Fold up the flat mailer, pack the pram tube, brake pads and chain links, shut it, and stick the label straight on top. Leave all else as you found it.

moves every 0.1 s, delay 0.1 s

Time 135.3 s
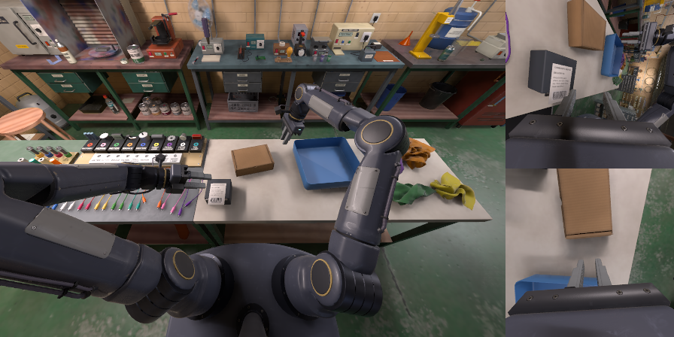C554 R536648391476597494477500597020e577577322 L458638327581550530547413518051e414544265 E500554

L485505469482472485500
R500500499 L488510474483473485500
L493523484485477487500
L497535493488481490500
L500536499491486493500
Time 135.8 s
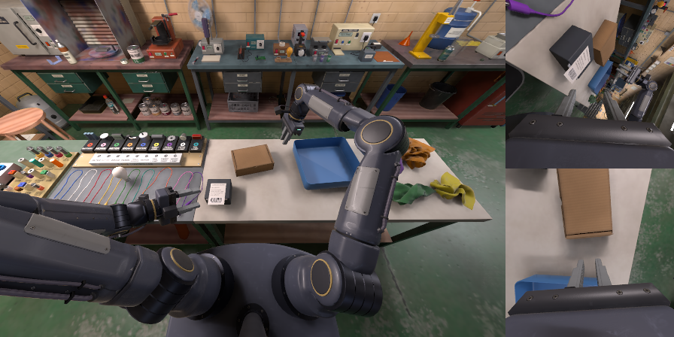C554 R536648391477597494477500597020e577577322 L453649317573542553506418556051e410546266 E500554

L502530501493490495500
L501516501496495498500
L501506499
hold
hold
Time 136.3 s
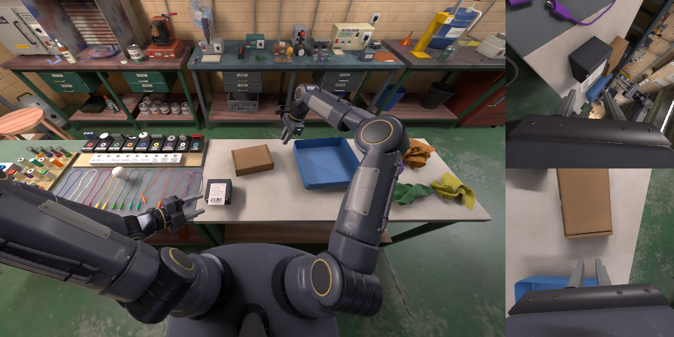C554 R536648391477597494477500597020e577577322 L454655317571542556500420561051e402553274 E500554

L505506502500499500500
L510511506
L514512509
L514509510
L510505506
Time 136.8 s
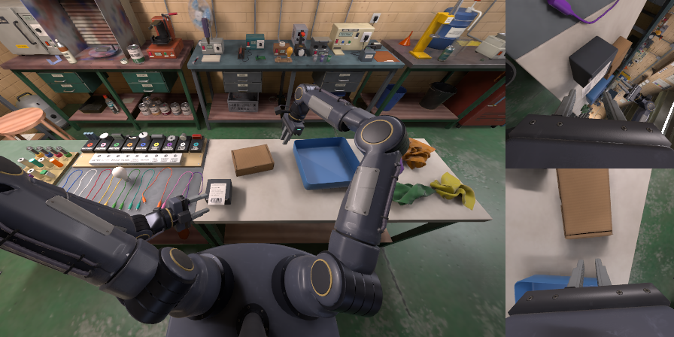C554 R536648391477597494477500597020e577577322 L459660321571542557499420561051e399559281 E500554

hold
hold
L500500499500499500460
L500500499500499500460
L500499499501500500460
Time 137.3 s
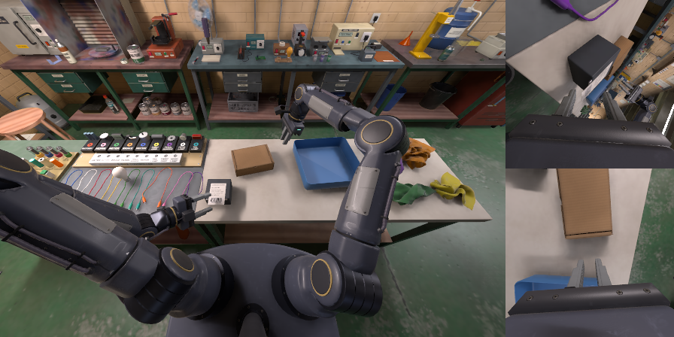C554 R536648391477597494477500597020e577577322 L459660321570542557498420561051e398560282 E500554

hold
L500500499500500500460
L500500499500500500467
hold
hold
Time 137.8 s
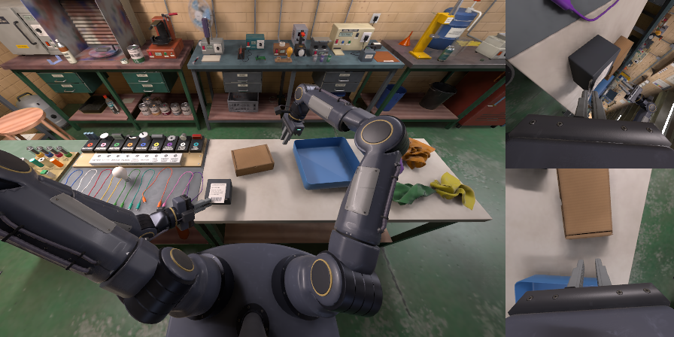C554 R536648391477597494477500597020e577578322 L459659321570541558498420560001e398559282 E500554

hold
hold
L501494495
L501484493
L501472493
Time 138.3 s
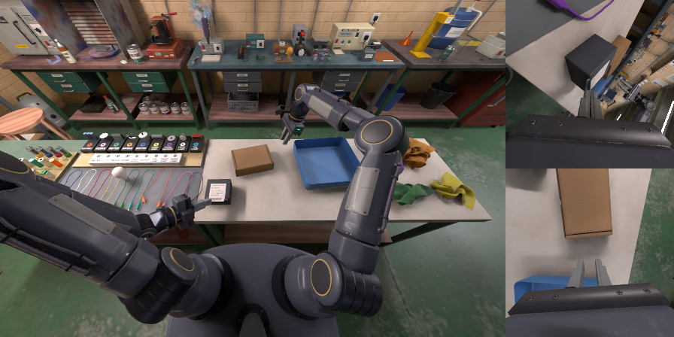C554 R536648391477597494477500597020e577577322 L459655320570542558499420560000e401556278 E500554

L502466499
L510467515500499500500
L520472531500497500500
L530484546500495500500
L536493555500494500500
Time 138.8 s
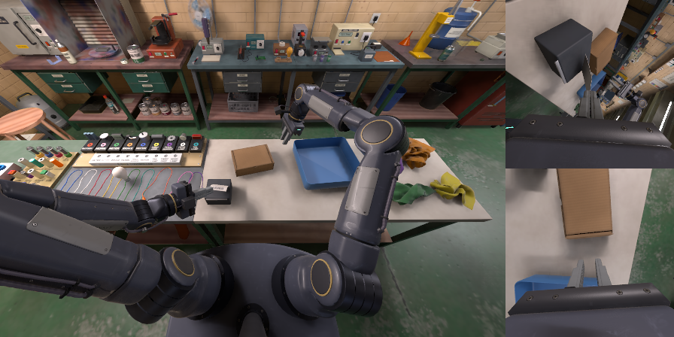C554 R536648391477597494477500597020e577577322 L468642334567542561496420560000e413545269 E500554

L538501557500493499500
L540502557500493499500
L539503556500493500500
L539502557500493501500
L537503555500494501500
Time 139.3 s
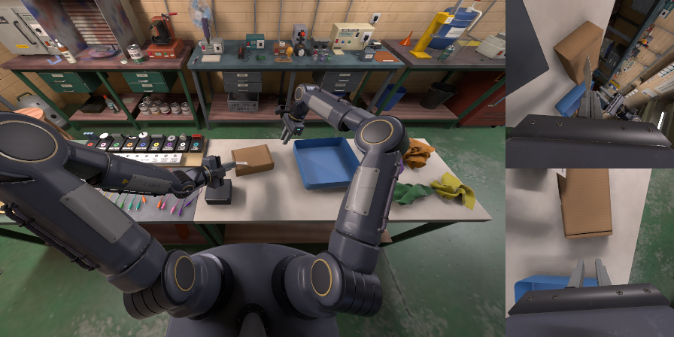C554 R536648391477597494477500597020e577577322 L486643361561542567489420560000e418552293 E500554

L533503549501494500500
L527502540501495500500
L518502528
L508501515500498501500
hold
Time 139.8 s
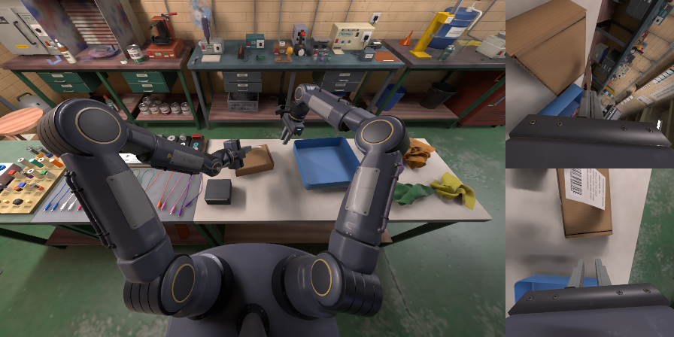C554 R536648391477597494477500597020e577577322 L498644378557542571486420559000e430556305 E500554

hold
hold
L500500499
L500502498
L500510496
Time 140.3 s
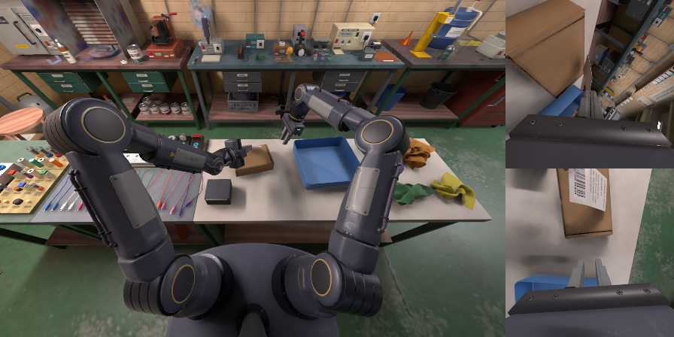C554 R536648391476597494477500597020e577577322 L498644378556542571486420559000e430556306 E500554

L500519492
L502525489
R498500499 L503527488
R487502498 L502526489
R474504496500499499500 L501523492
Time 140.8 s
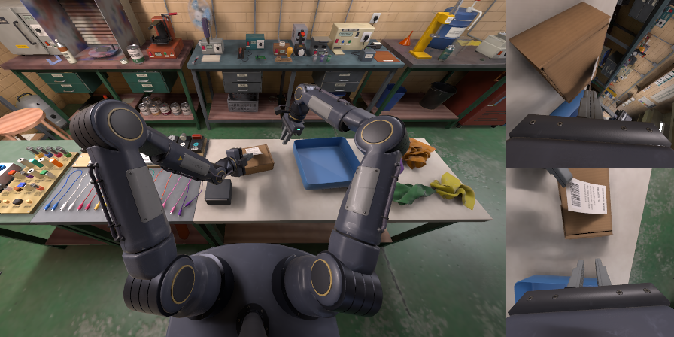C554 R533649391476597494477500597020e576577322 L499657374556542571486420558000e434562313 E500554

R459506494 L500513496
R450507494501500498500
R447508493
R446509493501500499500
R457507494501500499500
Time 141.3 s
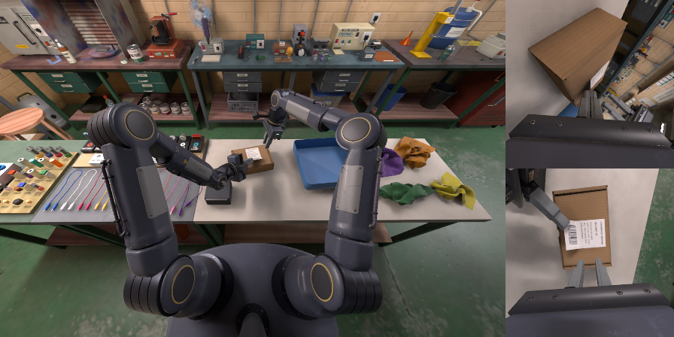C554 R508653388479598495476500597020e563578326 L499660373556542571486420558000e435565316 E500554

R468505495
R484502497
R494500499500500500500
hold
hold
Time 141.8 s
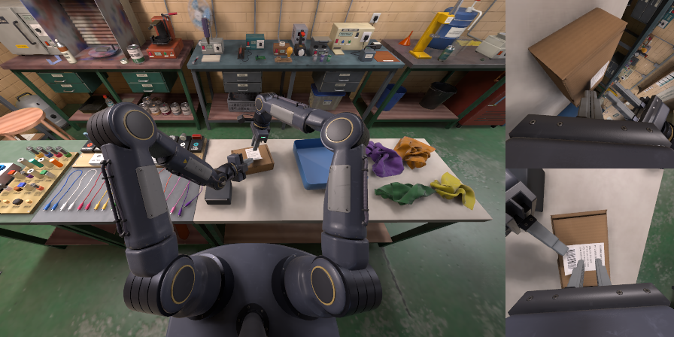C554 R502654387480598495477500597020e558579327 L499660373556542571486420559000e435565316 E500554

hold
hold
R501499499
L499499499
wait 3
R501507498
R501514498
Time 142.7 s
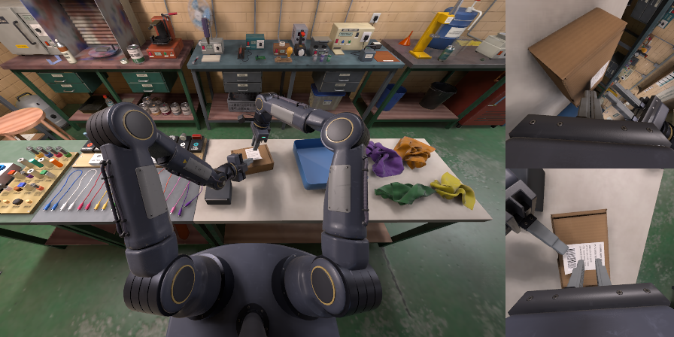C554 R502654387480598495477500597020e558579327 L499659373556542571486420559000e435564316 E500554

R501520497
R500520497
R500518498
R500514499 L500499499500500500510
R500508499 L500499499500500500509
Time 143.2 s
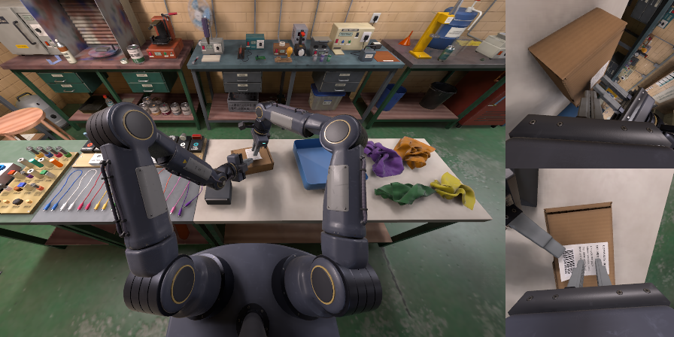C554 R502663386480598495476500597021e558582329 L499660373556543571486420559000e435565316 E500554

hold
hold
hold
hold
L500498497
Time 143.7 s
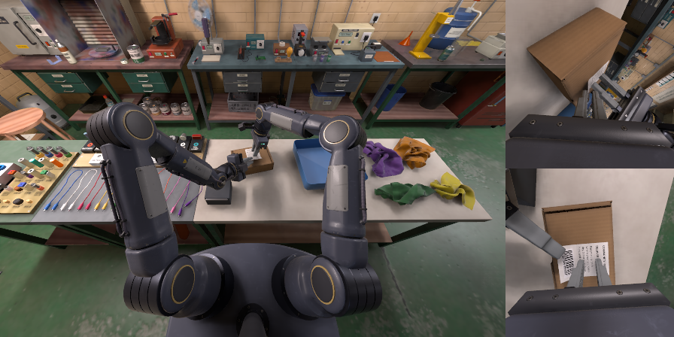C554 R502663387480598495477500597021e558582329 L499659373556542571486420559008e435565316 E500554

L497493490
L493486481500500500512
L491476475e488480475
R500505499 L491468474500500500540
R500497499 L492459476500500500540
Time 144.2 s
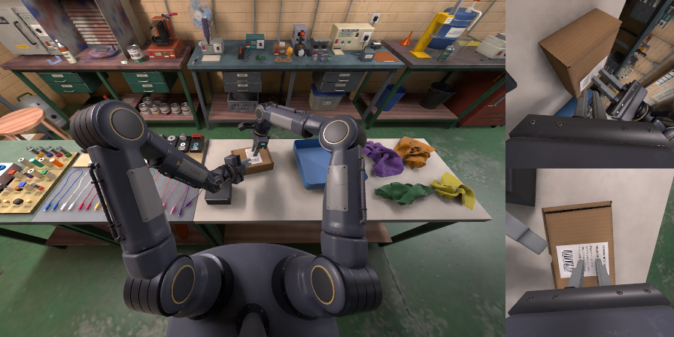C554 R502663387480598495477500597021e558582329 L496651364556542571485420559016e431556306 E500554

R501489496e504497498 L494456480500500500540
R504485484 L496461486500500500529
R507489473 L498469491
R507499472 L499483496
R505507477
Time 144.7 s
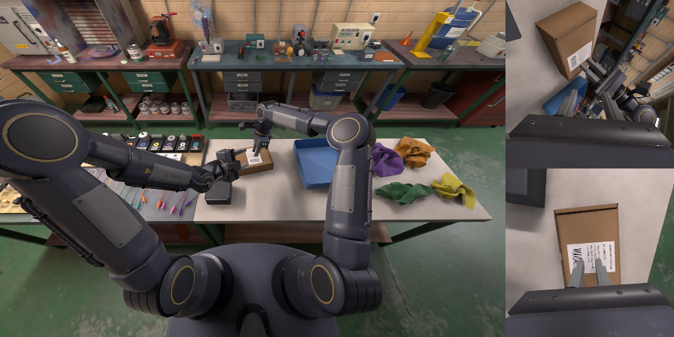C554 R504660379480598495477500597020e564576325 L494634358556542571486420559060e427545286 E500554

R503513487
R502515495
R500511499
R500503499
R500494499
